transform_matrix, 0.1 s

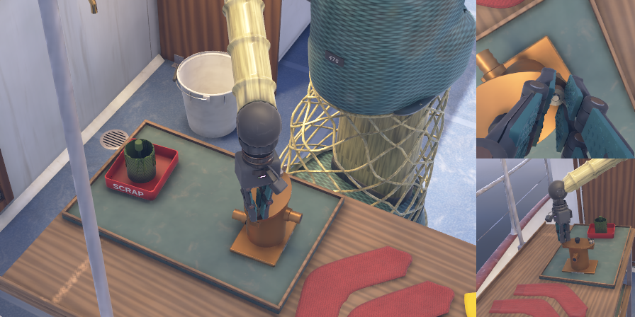R 783 222 1016, 0 1 -100, 85 -52 0, 13. Camera 1635 905 2259, -53 -46 -71, -66 75 1
matrix: 0.520 0.854 0.001 0.783 0.854 -0.520 0.012 0.222 0.011 -0.005 -1.000 1.016; gripper: 0.013

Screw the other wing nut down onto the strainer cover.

matrix: 0.514 0.858 0.002 0.782 0.858 -0.514 0.014 0.225 0.013 -0.005 -1.000 1.015; gripper: 0.045
